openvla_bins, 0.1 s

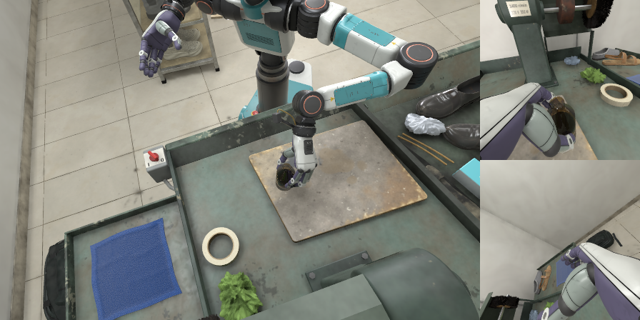R -205 -263 742, 28 87 -40, -85 41 32, 93, tips 15 -10 122, 21 103 119, 4 105 123, -13 105 119, -28 101 98. L 134 48 857, -39 60 70, -38 -79 47, 47, tips 16 -15 122, 21 -76 123, 3 -77 123, -12 -71 119, -28 -73 108. Camera 904, -11 -47 -87

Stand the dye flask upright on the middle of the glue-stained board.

128 128 128 128 128 128 255 128 128 128 128 128 128 128 128 128 128 128 128 128 128 128 146 123 129 128 127 127 88 128 128 128 128 128 128 128 128 128 128 128 128 128 128 128
